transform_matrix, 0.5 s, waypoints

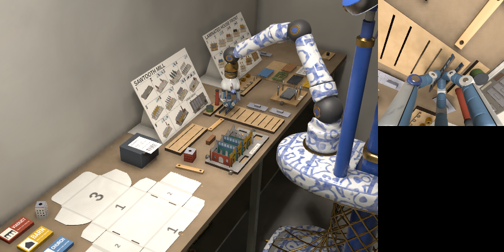R 540 -95 38, 0 0 -100, 100 7 0, 0, tips 0 -8 147, 5 5 146, -6 5 146. Base. Camera -367 1712 1180, 45 -72 -53, -85 -53 -1
matrix: -0.071 0.997 -0.002 0.540 0.997 0.071 0.001 -0.095 0.001 -0.002 -1.000 0.038; gripper: 0.000; thumb: 0.000 -0.008 0.147; index: 0.005 0.005 0.146; middle: -0.006 0.005 0.146
base: 0.000 0.000 0.000

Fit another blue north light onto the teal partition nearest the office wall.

matrix: -0.593 0.805 -0.007 0.481 0.805 0.593 -0.009 -0.007 -0.003 -0.011 -1.000 0.074; gripper: 0.001; thumb: 0.000 0.006 0.139; index: -0.009 -0.005 0.135; middle: 0.007 -0.005 0.137
